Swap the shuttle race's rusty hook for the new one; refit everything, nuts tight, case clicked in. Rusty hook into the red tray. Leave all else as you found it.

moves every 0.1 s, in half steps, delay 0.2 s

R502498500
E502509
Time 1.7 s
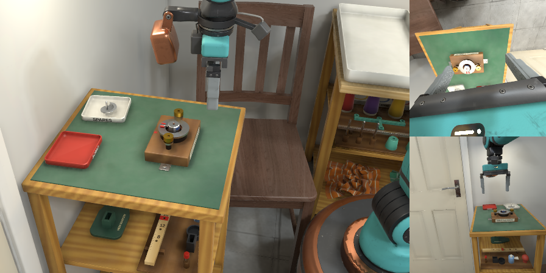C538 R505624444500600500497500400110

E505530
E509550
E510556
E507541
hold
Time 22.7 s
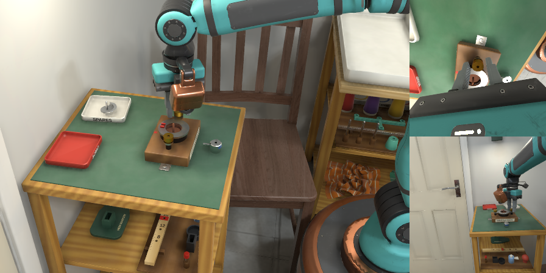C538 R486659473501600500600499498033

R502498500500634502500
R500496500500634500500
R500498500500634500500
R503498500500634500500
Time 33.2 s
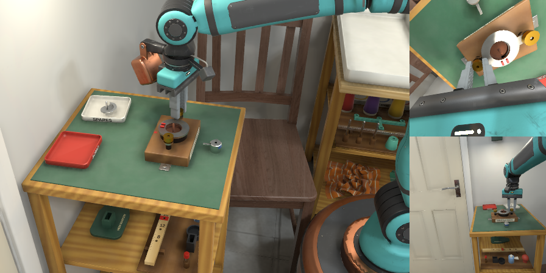C538 R487659474500600500483500402020

R500498500500368500500
R500498500500368500500
R500498500500366500500
R500498500500366500500
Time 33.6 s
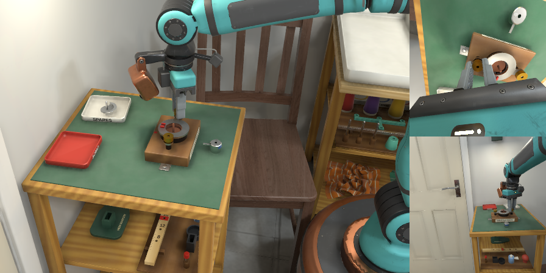C538 R487659474500600500551500414020

R501498499500366500500
R502498499500366500500
R502498499500366500500
R502498500500366500500
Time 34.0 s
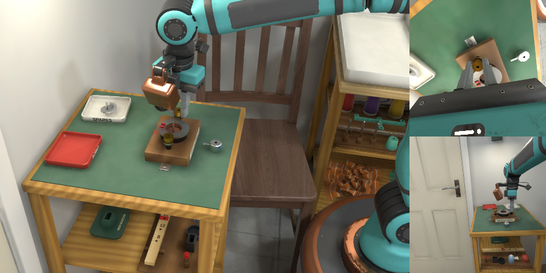C538 R487659474500600500598500478020

R502498500500366500500
R502498501500366500500
R501498498500366500500
R501498498500374500500
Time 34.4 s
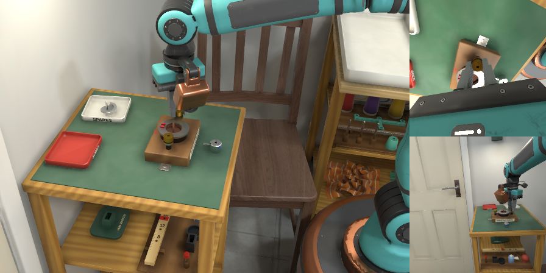C538 R486659474500600500582500557020

R502498499500412500500
R502498499500456500500
hold
hold
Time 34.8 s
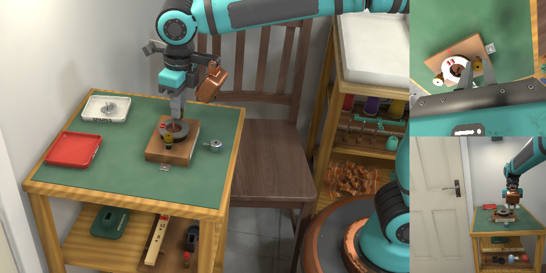C538 R486659474500600500529500596020

hold
R502498499500520500513
R502498499500544500500
R502498499500580500500
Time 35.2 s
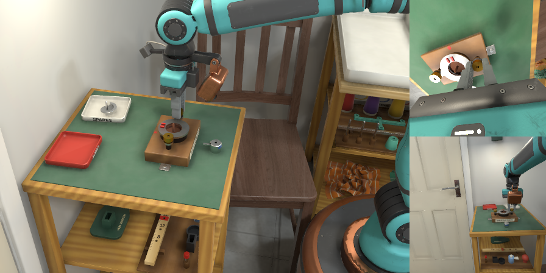C538 R486659474500600500529500596024

R502496499500608500500
R502496499500626500500
R503498500501634502500
R502498501502634501500
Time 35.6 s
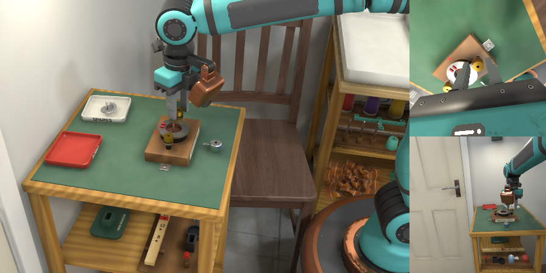C538 R486659473500600500577500564033

R502498501499634502500
R500496500499634502500
R502498500500634500500
R502498500500634500500
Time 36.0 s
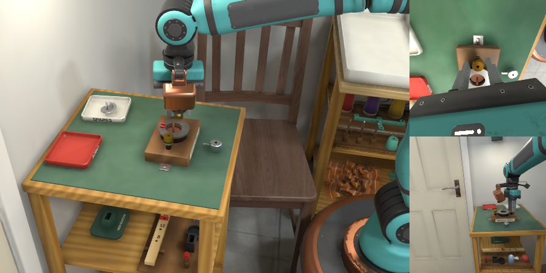C538 R486659474500600500597500477033

R502498499500634500500
R502498499501634502500
R501498499501634501500
R503498500499634502500
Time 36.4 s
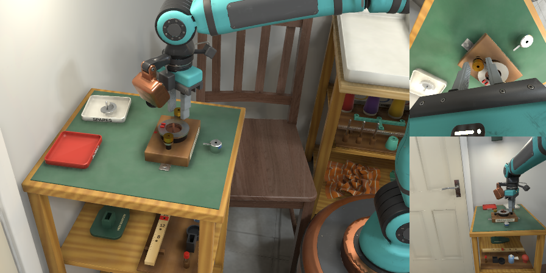C538 R486659474500600500558500419033

R503496499499634502500
R502496500500632500500
R502498500500632500500
R502498500500634500500
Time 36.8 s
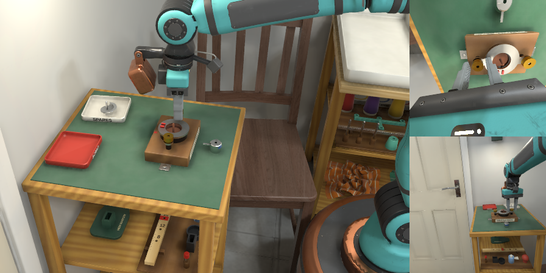C538 R486659474500600500481500402033

R502498499500634500500
R502496499500634500500
R501498499500634500500
R503498499502634501500
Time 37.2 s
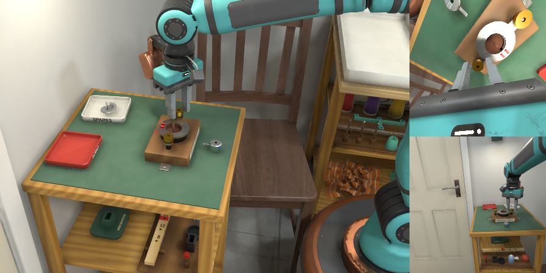C538 R486659474500600500415500447033

R502498501502634501500
R502498500500632500500
R500498500500634500500
R502498499500634500500
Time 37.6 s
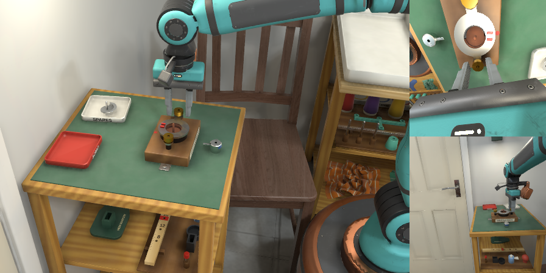C538 R487659474499600500403499525033

R502498499500626500500
R502498499500588500500
hold
R500498500498512499500
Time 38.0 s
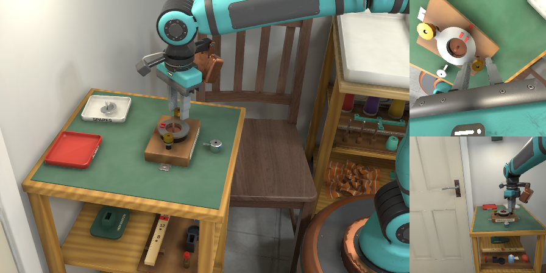C538 R486659474500600501449499586033

R502496501
hold
R503498499500496500467
R503498499500480500500
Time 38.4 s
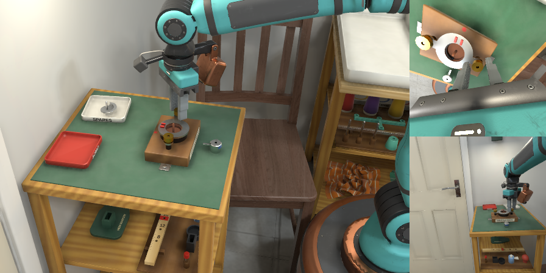C538 R486659474500600500451500587033

R503498499500456500500
R503498499500422500500
R503498500502394501500
R503498500500376500500
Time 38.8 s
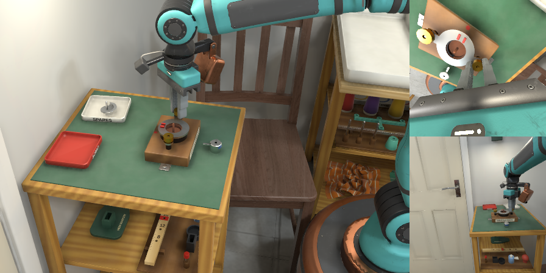C538 R486659474500600500432500574020

R503498500500368500500
R503498501500368500500
R502498499500368500500
R502498500500368500500
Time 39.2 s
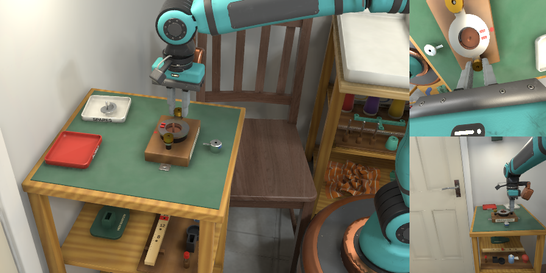C538 R487659474500600500400500505020

R502498500500368500500
R502498501500368500500
R502498501500368500500
R501498501500368500500
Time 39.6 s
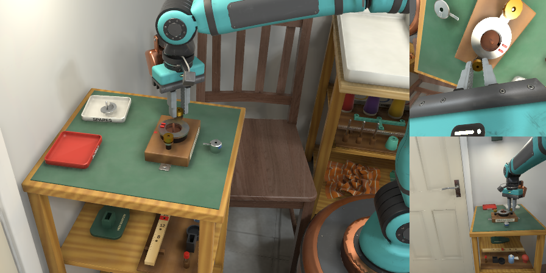C538 R487659474500600500434500424020

R503498500500368500500
R502498499500368500500
R502498500500368500500
R502498500500368500500
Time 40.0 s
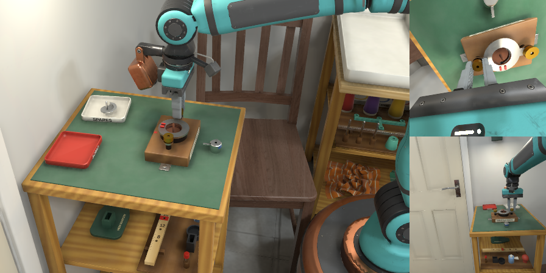C538 R487659474500600501499501400020

R502498500500368500500
R502498501500368500500
R502498501500368500500
R503498500500368500500
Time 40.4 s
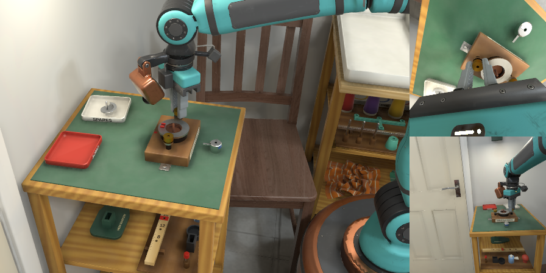C538 R487659474500600500572501430020

R502496499500368500500
R502496499499368498500
R502494500500368498500
R502494500500368498500
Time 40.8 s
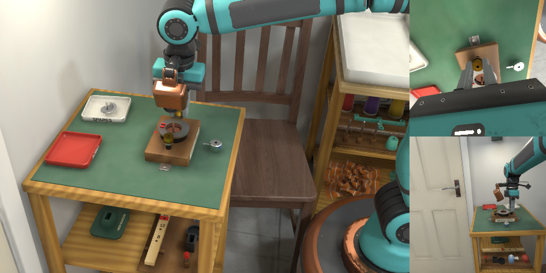C538 R487659474500600500600500503020

R502494500500374500500
R503496499500412500500
hold
R501498499500488500500
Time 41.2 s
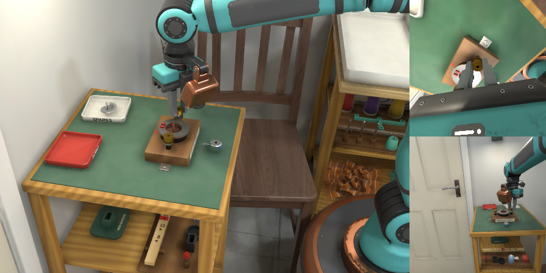C538 R487658474500600500571500570020

hold
hold
R503482500
R503466500501502501500
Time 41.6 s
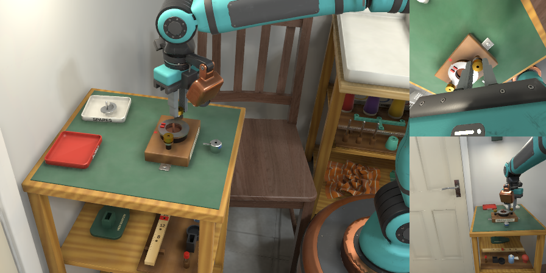C538 R487658474500600500567500574020

R506452503501516501500
R507454507500532500500
R510468513500560500500
R515484516500582500500
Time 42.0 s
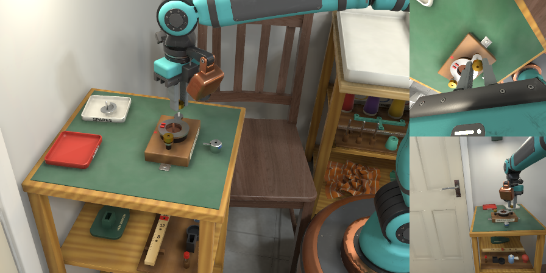C538 R487652474500600500573500568020

R520496520500600500500
R522498522500606500500
R521498523500608500500
R520496522500608500500
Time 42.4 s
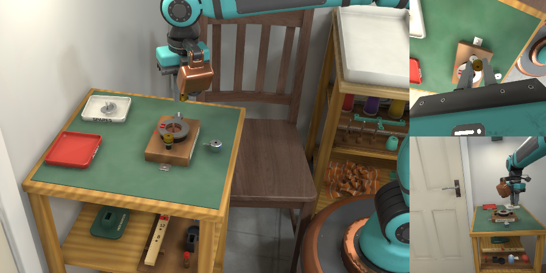C538 R490650477500600500598500519020

R521496523500608500500
R521498523500608500500
R520498523501608502500
R521502523501610502500
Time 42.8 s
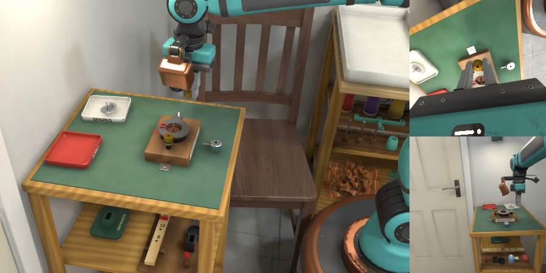C538 R493650481500600500589499455020

R521514522501610502500
R520532522500610500500
R520554521500606500500
R519572520500598500500
